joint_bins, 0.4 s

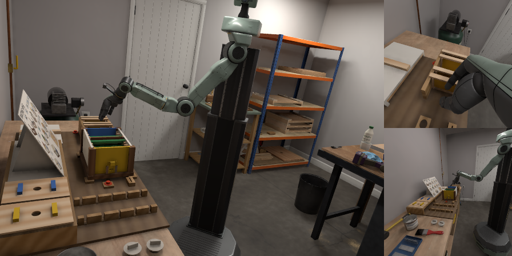R joints 64 30 81 -24 -82 81, 329 -655 192, 35 -22 -91, -74 -66 -12, 10, tips 19 36 149, 21 77 150, 8 52 90, -13 49 80. Torso joints 826. Base. Camera 1653 257 679, -92 -25 -29, -31 94 15

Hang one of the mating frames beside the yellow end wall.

144 130 101 117 168 125 22 128 128 128 128 128 128 128 128 128 128 128 128 128 128 128 128
